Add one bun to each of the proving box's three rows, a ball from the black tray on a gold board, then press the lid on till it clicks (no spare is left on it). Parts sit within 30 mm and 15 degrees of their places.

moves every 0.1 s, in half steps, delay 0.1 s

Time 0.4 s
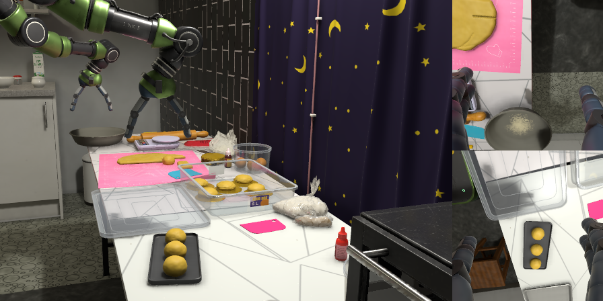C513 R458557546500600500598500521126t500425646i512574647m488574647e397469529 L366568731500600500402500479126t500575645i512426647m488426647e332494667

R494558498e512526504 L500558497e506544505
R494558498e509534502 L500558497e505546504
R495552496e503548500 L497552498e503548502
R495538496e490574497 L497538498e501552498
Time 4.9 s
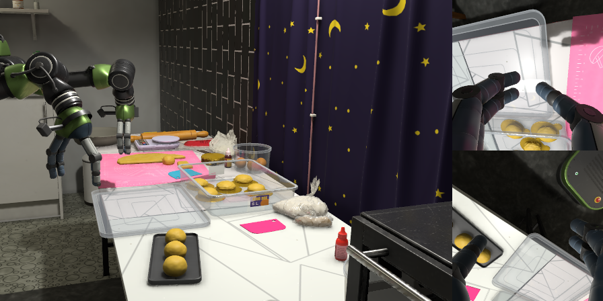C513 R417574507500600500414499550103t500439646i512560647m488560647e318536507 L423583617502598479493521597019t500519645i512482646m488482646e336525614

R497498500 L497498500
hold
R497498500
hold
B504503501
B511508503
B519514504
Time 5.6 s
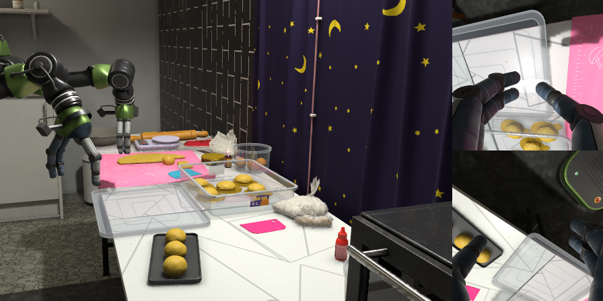C513 R417573508500600500414500550103t500439646i512560647m488560647e318536508 L422583618502598479493521597019t500519645i512482646m488482646e337525615

B527520506
B535525508
B541530509
B546533510
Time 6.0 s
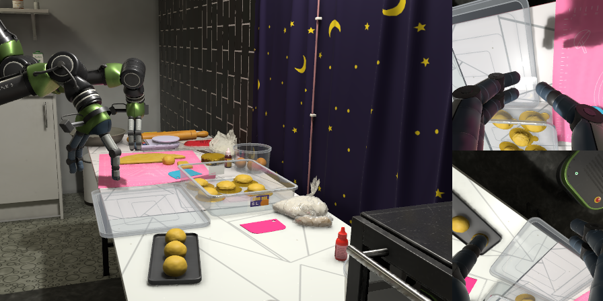C513 R427573520500600500413500549103t500439646i512560647m488560647e329536519 L431583630502598479491521597019t500519645i512482646m488482646e345525626

B550536512
B552538513
B553540512
B553539512
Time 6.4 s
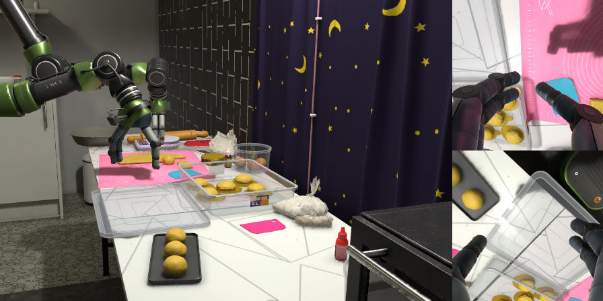C513 R447574546499600500411499545103t500439646i512560647m488560647e348536541 L446583656503598479487521597019t500519645i512482646m488482646e360525648

B552538512
B550537512
B546534511
B541530509
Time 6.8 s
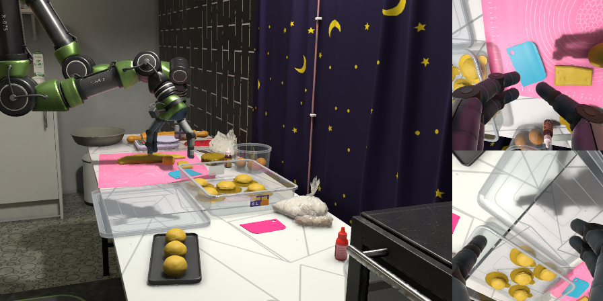C513 R466573574499600500409499542103t500439646i512560647m488560647e367536564 L461584684503598479484521596019t500519645i512482646m488482646e375525672

B535525508
B528520507
B520514505
B511508502
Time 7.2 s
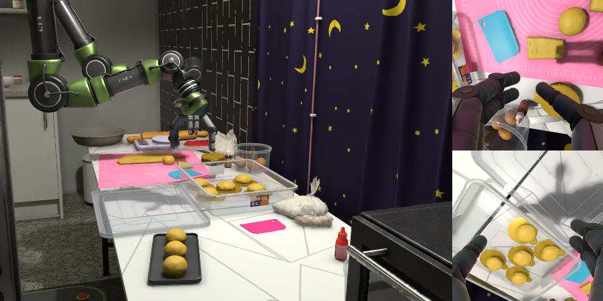C513 R478573593499600500408500540103t500439646i512560647m488560647e379536581 L471584703504598479481522596019t500519645i512482646m488482646e385525689

L496496495 B505504501
B510503502
B522504504
B534507506
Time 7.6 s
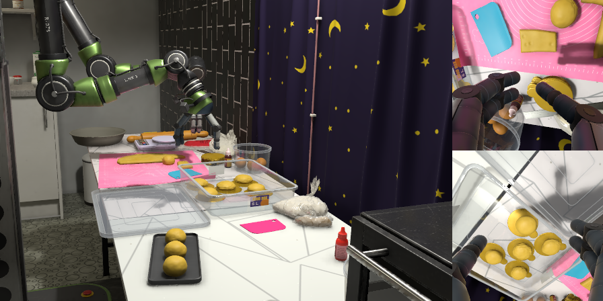C513 R481573597500600500408500539103t500439646i512560647m488560647e383536585 L473583707504598479481521596019t500519645i512482646m488482646e388525693

B540509508
B540509508
B534507506
B523505504
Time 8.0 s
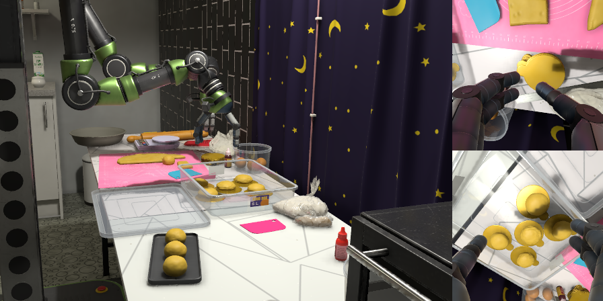C513 R497574609499600500407499537103t500439646i512560647m488560647e399536595 L487584719504598479479521595019t500519645i512482646m488482646e401525703

hold
hold
hold
hold
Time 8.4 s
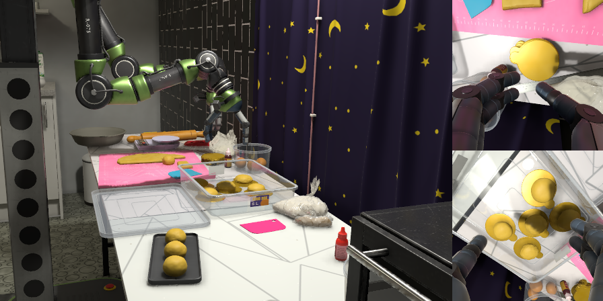C513 R502573613500600500407500537103t500439646i512560647m488560647e403536598 L490583723505598479478521595019t500519645i512482646m488482646e405526706

hold
hold
hold
hold
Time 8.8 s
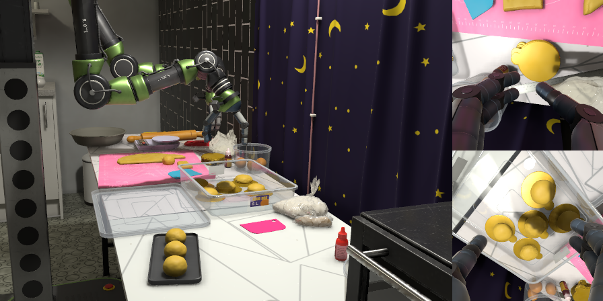C513 R502574613499600500407499537103t500439646i512560647m488560647e404536598 L491584723505598479478521595019t500519645i512482646m488482646e406525706

hold
hold
hold
hold
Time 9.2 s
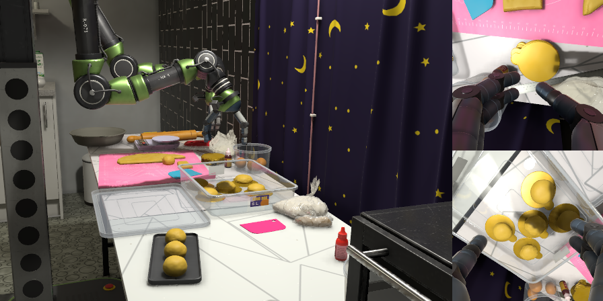C513 R501573613500600500407500537103t500439646i512560647m488560647e403536598 L490583722505598479478521595019t500519645i512482646m488482646e405525706

L498522503
L494548508
L490580513
R496498499 L492598514
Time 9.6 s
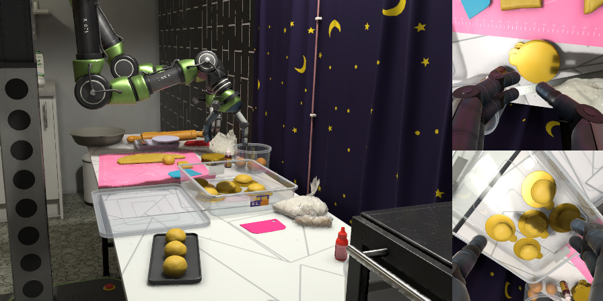C513 R502573613499600500407499537103t500439646i512560647m488560647e404536598 L490587723505598479478521595019t500519645i512482646m488482646e405525707

L493590512
L494568508
L498538503501502498500
hold
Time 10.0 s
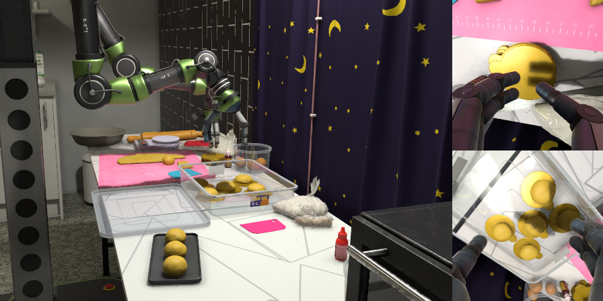C513 R501573613500600500407500537103t500439646i512560647m488560647e403536598 L489603725504598479478521595019t500519645i512482646m488482646e407524708

L498502499
hold
hold
hold
